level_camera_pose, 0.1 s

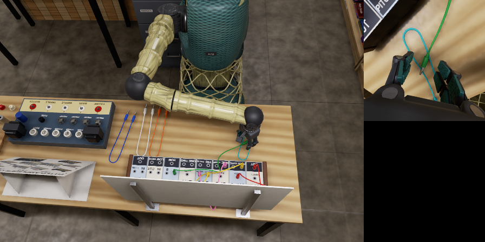R 216 1272 556, 2 100 1, -50 0 87, 61. Base. Camera 2160, -6 88 46, 100 7 0
R554818389502600501450500587061 B500500500

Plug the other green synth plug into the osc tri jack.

R554818389501600500450500587061
